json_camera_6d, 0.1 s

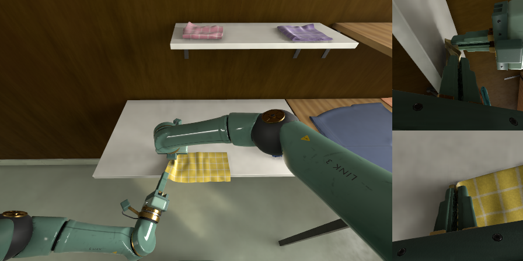R -88 93 661, -1 35 94, 100 0 1, 4. L -119 173 590, 22 -73 65, 50 -49 -71, 3. Base. Head 0 48. Camera 1347, 0 -67 -74
{"right": {"position": [-0.088, 0.093, 0.661], "rotation": [0.002, -0.938, 0.348, 1.000, 0.005, 0.006], "gripper": 0.004}, "left": {"position": [-0.119, 0.173, 0.590], "rotation": [-0.838, -0.480, -0.258, 0.501, -0.491, -0.712], "gripper": 0.003}, "base": [0.000, 0.000, 0.000], "head": [0.002, 0.836]}

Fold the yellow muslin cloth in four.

{"right": {"position": [-0.085, 0.091, 0.657], "rotation": [0.002, -0.937, 0.349, 1.000, 0.005, 0.006], "gripper": 0.000}, "left": {"position": [-0.113, 0.166, 0.584], "rotation": [-0.758, -0.547, -0.354, 0.615, -0.421, -0.666], "gripper": 0.000}, "base": [0.000, 0.000, 0.000], "head": [0.001, 0.836]}
